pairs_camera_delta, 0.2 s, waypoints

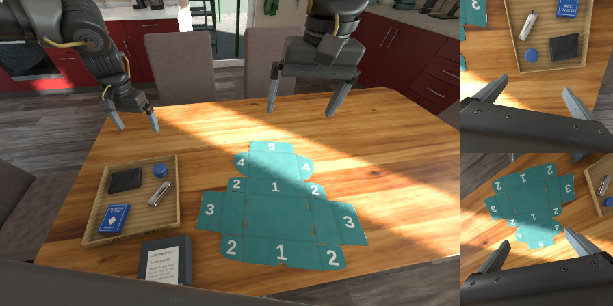R 144 -92 355, 0 66 75, -99 -9 8, 110. L -298 -85 560, 0 66 75, -99 -9 8, 110. Base. Camera 1343, 0 -66 -75

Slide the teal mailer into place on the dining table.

R: position x=-1 y=+0 z=+0 rotation rx=+0.0 ry=+0.1 rz=-0.1 | L: position x=-1 y=+0 z=+0 rotation rx=+0.1 ry=+0.0 rz=-0.1 | base forward=+0 left=+0 turn_left=-6.5
